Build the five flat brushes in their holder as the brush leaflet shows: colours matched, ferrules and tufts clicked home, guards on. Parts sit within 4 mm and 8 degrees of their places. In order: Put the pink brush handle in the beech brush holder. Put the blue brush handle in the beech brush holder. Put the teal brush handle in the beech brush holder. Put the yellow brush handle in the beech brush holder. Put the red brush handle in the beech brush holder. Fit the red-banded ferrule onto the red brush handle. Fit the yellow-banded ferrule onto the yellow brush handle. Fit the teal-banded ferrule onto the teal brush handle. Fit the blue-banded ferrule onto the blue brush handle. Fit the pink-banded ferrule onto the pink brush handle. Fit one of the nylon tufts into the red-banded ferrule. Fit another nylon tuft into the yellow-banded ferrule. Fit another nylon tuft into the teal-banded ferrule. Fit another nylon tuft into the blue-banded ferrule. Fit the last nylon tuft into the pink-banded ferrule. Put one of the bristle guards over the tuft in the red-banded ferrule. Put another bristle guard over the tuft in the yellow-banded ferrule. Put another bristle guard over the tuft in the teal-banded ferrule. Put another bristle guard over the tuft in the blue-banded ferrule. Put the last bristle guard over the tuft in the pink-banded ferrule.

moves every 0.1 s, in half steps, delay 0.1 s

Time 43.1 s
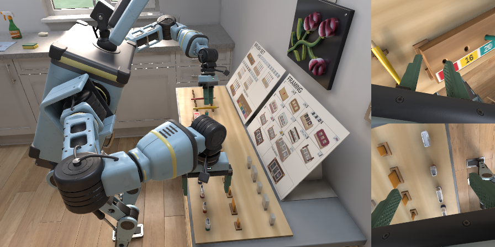C534 R511654389498600501400499493110e445600349 L523657528495595468457469415036e476586602

L502512556534464539500
L501520553534464539500
L501524546533466538500
L497528534530470534500
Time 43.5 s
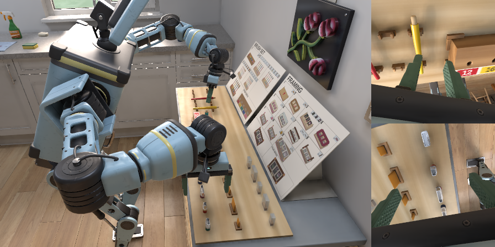C534 R511654389498600501400499493110e445600349 L523660540473595488490485402036e482586594

L496530521525474528500
L496524509517482521500
L498516503511490512500
L499508502507496504500
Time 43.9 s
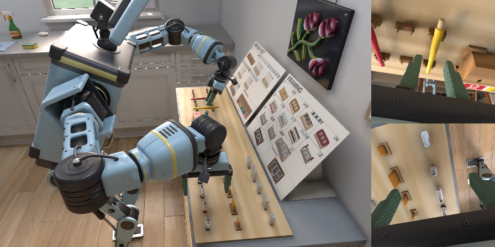C534 R511654389498600501400499493110e445600349 L523665543458591497506499400036e486590587

L499502502502498501500
hold
hold
L501516498
